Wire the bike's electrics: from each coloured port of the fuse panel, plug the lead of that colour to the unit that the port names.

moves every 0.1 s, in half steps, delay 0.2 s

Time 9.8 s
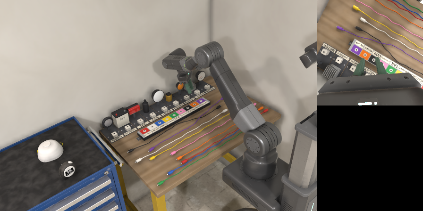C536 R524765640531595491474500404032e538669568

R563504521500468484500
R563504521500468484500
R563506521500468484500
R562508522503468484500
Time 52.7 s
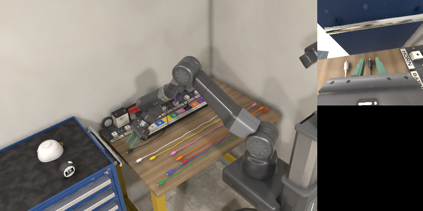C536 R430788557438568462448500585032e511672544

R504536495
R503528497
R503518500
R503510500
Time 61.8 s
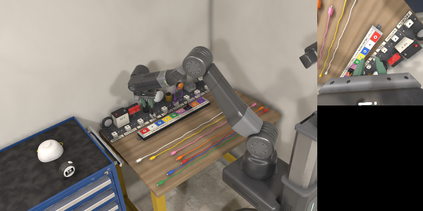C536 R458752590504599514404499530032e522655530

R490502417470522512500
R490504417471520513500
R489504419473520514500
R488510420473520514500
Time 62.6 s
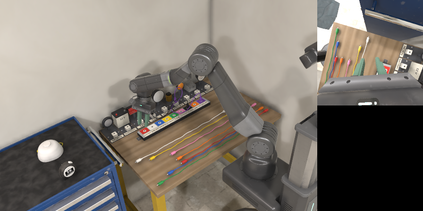C536 R451757554482595474418500558032e526650525

R483558448475520521500
R481564456478520521500
R482570465478520521500
R485572475479520522500
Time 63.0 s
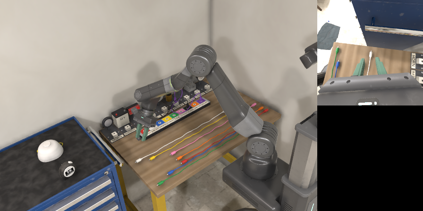C536 R447769542463584462428500570032e523653526

R487566484482518522500
R492552491485516519500
R495538493489510514500
R495524496495506509500
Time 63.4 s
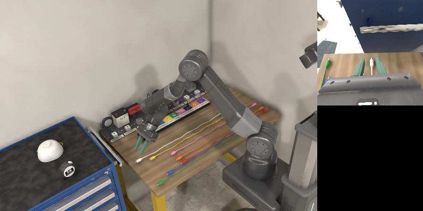C536 R443784537445572457439500579032e516661534

R498512499
R503506497499500502500
hold
hold
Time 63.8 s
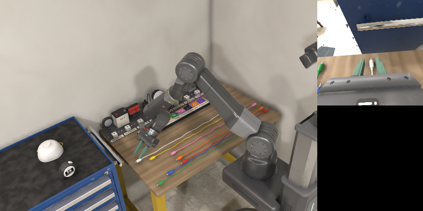C536 R442788537441568457441500581032e514665536

hold
R502516501500500500493
R499532502500502500500
R499536502
R503528500
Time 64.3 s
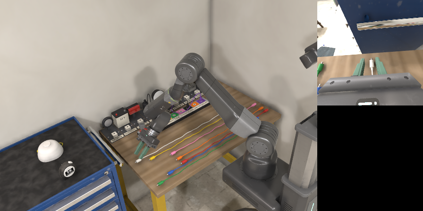C536 R442791537441568457441500581031e512667538

R504518498
R503510500
hold
hold
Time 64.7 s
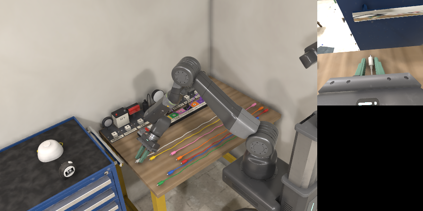C536 R442796537441568457442500581025e510671539

R503498500500500500475
hold
hold
hold
hold
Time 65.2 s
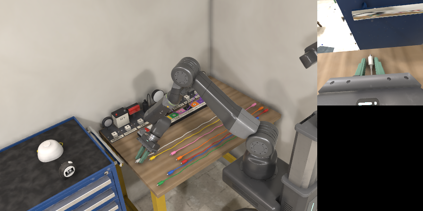C536 R442797537441568457442500581021e509671539

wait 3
R504486501501498498500
R507470504504496495500
R511456506509492489500
R512446507514488483500
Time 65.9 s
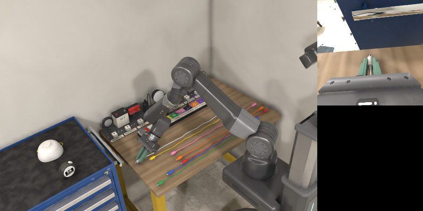C536 R442795537442569457441500581014e511668538

R514436509518486478500
R517428511521484478500
R516428515523482478500
R518430520523482478500
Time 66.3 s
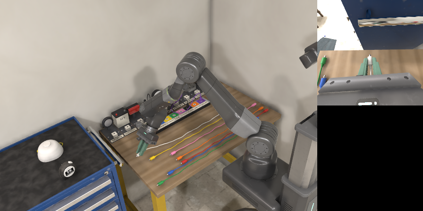C536 R445783539456581461434500575014e518658529

R518432525523484478500
R517434532522484479500
R520442539524482481500
R520448548525482482500
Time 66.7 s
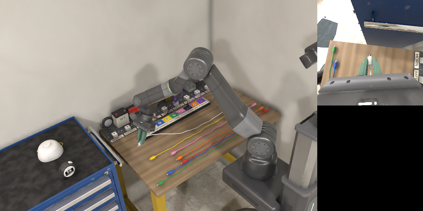C536 R448767544475593471424500565014e523652522

R518456554525484482500
R517464561525484482500
R519472565527482483500
R518480566528482484500
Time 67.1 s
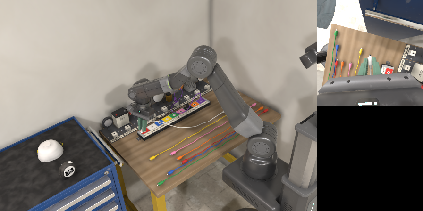C536 R452757556492599487416500555014e524651521

R517488568527484486500
R517496571529484487500
R517506571529482487500
R514516568530482488500
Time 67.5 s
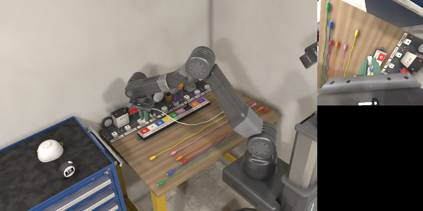C536 R455753571504600508410500543014e522652523

R512530564532482490500
R513540557530484491500
R511550550529484493500
R511558543530482491500
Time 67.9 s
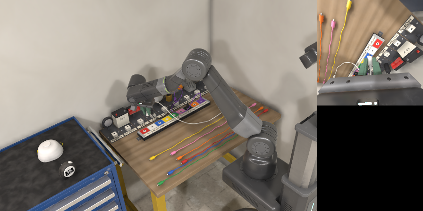C536 R458758586510595531405500531014e518657525

R508562535531482494500
R506564528531484497500
R505560519528484497500
R504550514524486496500
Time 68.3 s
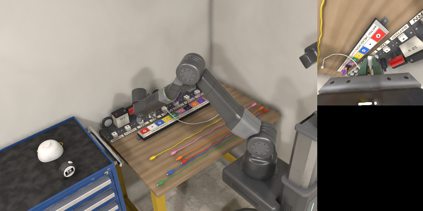C536 R459771595510584553402500518014e512663528

R504536508518490497500
R503526505513492500500
R503514503
R503506503
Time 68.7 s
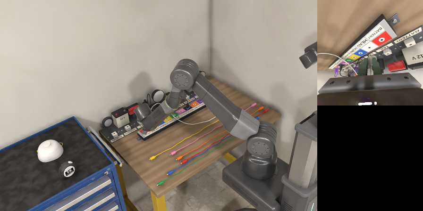C536 R459782598507574567400501509014e507669531

hold
hold
hold
R503506500
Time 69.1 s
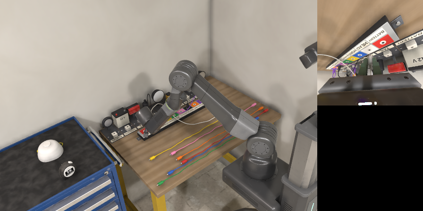C536 R460784598505573568400500508014e507670531

R503514500
R503516500
R503514500
R503516500
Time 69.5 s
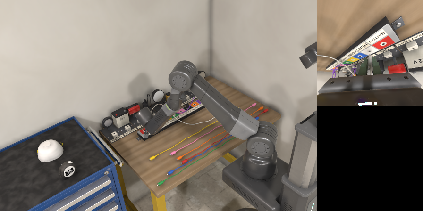C536 R460786599506573568400500508014e505672532

R501520498
R501522498
R503524500
R503524500
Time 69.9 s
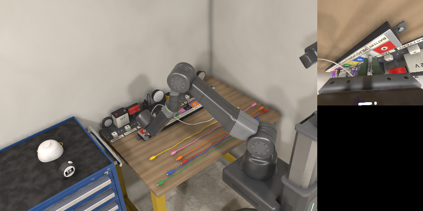C536 R460789598506573569400500508014e504674533

R503520500
R503512500
R503504500
R503500500
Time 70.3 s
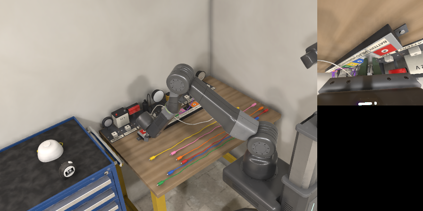C536 R460790598506572569400500508014e503675533

hold
hold
R503500500499500502510
R503500500499500502509
